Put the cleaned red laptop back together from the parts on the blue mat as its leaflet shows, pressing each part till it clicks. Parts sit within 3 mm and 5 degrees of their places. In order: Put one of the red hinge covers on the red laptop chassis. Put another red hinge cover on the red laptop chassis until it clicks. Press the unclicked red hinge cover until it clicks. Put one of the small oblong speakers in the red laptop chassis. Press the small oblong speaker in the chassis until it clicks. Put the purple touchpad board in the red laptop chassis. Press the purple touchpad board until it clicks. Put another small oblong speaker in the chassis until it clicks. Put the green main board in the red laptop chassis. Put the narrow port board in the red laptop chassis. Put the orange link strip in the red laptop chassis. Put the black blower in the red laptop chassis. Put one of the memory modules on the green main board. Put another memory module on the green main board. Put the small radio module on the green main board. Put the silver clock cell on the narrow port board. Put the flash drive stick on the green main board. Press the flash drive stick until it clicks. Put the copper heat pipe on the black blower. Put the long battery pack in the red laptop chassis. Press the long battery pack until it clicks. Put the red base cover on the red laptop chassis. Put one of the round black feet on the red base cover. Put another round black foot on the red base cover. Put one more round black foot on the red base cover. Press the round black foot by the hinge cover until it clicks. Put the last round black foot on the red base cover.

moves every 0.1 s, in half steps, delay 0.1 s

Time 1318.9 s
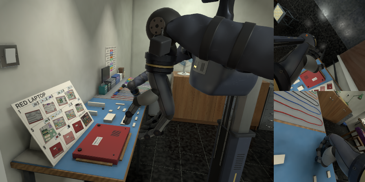C517 R508631574500600500563500577005t517532606i518560608m507544569r490540561l479539556e557539566 L501548334436576511425435514031t515476624i521430625m504431625r488431622l472428610e579510300

R502490501
R500478497m500500497r500501497l500500498
R495466484500494500500
R491462463500486500500m500500497r500501498l500501498
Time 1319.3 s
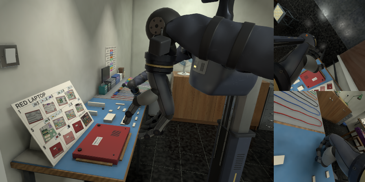C517 R508627573500600500563500578004t517532606i518560608m507544566r490540558l479539553e558536568 L501548334436576511425436514031t515476624i521430625m504431625r488431622l472428610e579510300

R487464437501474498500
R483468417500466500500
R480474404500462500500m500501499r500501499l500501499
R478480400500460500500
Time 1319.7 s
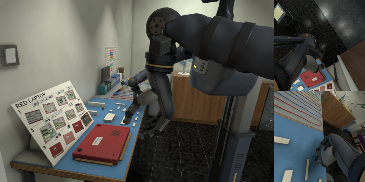C517 R506620558500600501545500589004t517532606i518560608m507544563r490541557l478540552e557537567 L501548334436576511425435514031t515476624i521430625m504431625r488431622l472428610e579510300

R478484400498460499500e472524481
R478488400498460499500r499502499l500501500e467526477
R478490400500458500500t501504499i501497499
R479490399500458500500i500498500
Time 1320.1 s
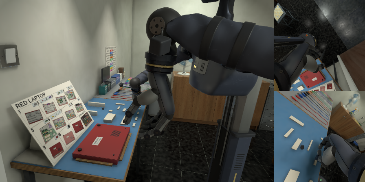C517 R502616536500600500515500599000t518537604i519553605m507545563r490543556l478541551e551543562 L501548334436576511425435514031t515476624i521430625m504431625r488431622l472428610e579510300

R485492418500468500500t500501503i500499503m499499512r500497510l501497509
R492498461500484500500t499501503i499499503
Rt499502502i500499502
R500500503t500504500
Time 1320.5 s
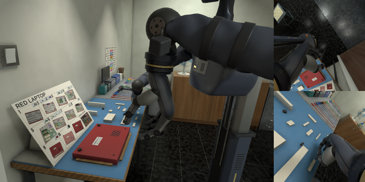C517 R499615522500600501496499600000t518538606i519552608m506543573r490540565l479539559e547547558 L501548334436576511425435514031t515476624i521430625m504431625r488431622l472428610e579510300

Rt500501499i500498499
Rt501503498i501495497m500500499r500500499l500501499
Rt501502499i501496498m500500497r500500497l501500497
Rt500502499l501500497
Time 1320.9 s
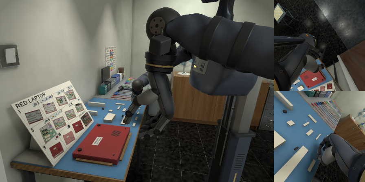C517 R499615522500600501496500600000t518540606i519551608m506543574r490540565l478539559e547547558 L501548334436576511425435514031t515476624i521430625m504431625r488431622l472428610e579510300

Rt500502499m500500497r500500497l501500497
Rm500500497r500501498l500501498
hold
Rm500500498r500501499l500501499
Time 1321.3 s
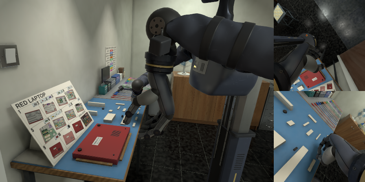C517 R499615522500600500496500600000t518540606i520551608m506544570r490540562l479540556e547547558 L501548334436576511425435514031t515476624i521430625m504431625r488431622l472428610e579510300

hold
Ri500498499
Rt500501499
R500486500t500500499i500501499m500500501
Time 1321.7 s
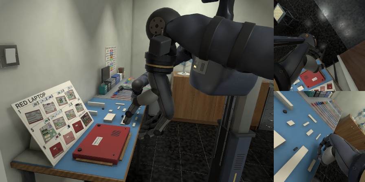C517 R499615522500600500496500600000t517540606i520551608m506544568r490541561l479540555e547547558 L501548334436576511425435514031t515476624i521430625m504431625r488431622l472428610e579510300

R500466500t500493501i499508500m500500502r500500502l500500502
R500452500t500488501i498516500m500499504r500501503l500499504
R500444500t500486500i498516500m500499504r500501503
R500448500r500500502
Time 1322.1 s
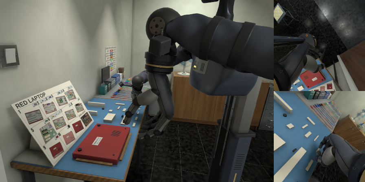C517 R499605522500600500496500600010t517529607i518565608m506543572r490542564l478539558e547544560 L501548334436576511425435514031t515476624i521430625m504431625r488431622l472428610e579510300

R500462500t500496500i499504500m500501502e491476508
R500480500r500499501l501500501e491480506
Rr500499501
R500500500i500499500
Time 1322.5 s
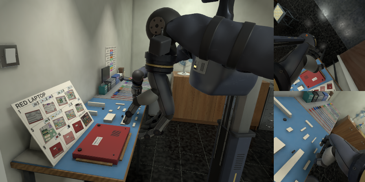C517 R499600522500600500496500600016t517525607i517569608m506543574r490540565l479539560e546540561 L501548334436576511425435514031t515476624i521430625m504431625r488431622l472428610e579510300

Rr500500501
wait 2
R485492506501492498500
R467486517501480496500
R445490529500470493500
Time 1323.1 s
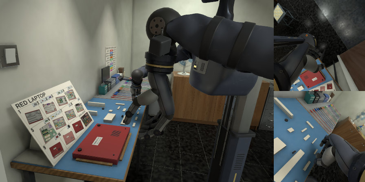C517 R496598524502600501489499599016t517525607i517568608m506543574r490541566l479539560e545539561 L501548334436576511425435514031t515476624i521430625m504431625r488431622l472428610e579510300

R429496537500462490500
R419500544503454490500
R412504546506450489500
R409510546506450489500
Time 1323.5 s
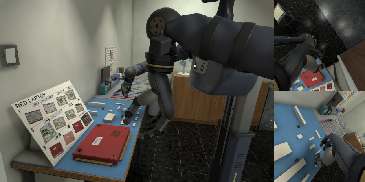C517 R478598533510599505457499590016t517525607i517568608m506543574r490541566l479539560e543535561 L501548334436576511425435514031t515476624i521430625m504431625r488431622l472428610e579510300

R410516545504450491500
R413524544506450492500e479494491
R416530541508452493500e475500486
R418540541509454494500e473510479
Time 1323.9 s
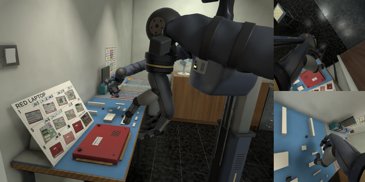C517 R459603542514598514427501569016t517525607i517568608m506543574r490541566l479539560e538535559 L501548334436576511425435514031t515476624i521430625m504431625r488431622l472428610e579510300

R424550537509456494500e469514474
R436560531507462498500
R449566524506470499500
R469568517504480498500
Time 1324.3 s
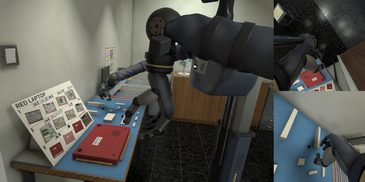C517 R444616549513596524411501546016t517525607i517568608m506543574r490541566l479539560e531539552 L501548334436576511425435514031t515476624i521430625m504431625r488431622l472428610e579510300

R484560508502490501500
R493544502
R500528500
R501514498
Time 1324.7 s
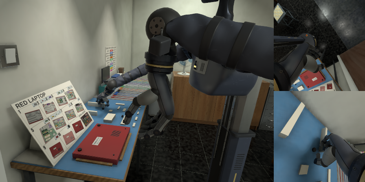C517 R442626550512596525409500542016t517525607i517568608m506543574r490541566l479539560e529544547 L501548334436576511425435514031t515476624i521430625m504431625r488431622l472428610e579510300

hold
hold
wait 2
R499510502
R497520500501498498500
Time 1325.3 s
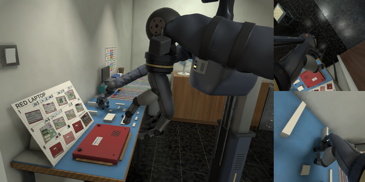C517 R442626550511596525409500542016t517525607i517568608m506543574r490541566l479539560e529544547 L501548334436576511425435514031t515476624i521430625m504431625r488431622l472428610e579510300

R498520499
R500516497
R500508500
R502502501
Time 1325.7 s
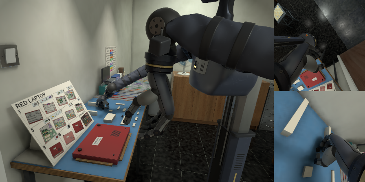C517 R441631550512596526409500541016t517525607i517568608m506543574r490541566l479539560e528546544 L501548334436576511425436514031t515476624i521430625m504431625r488431622l472428610e579510300

hold
hold
Rt500504500i500496500
Rt500505500i501495500
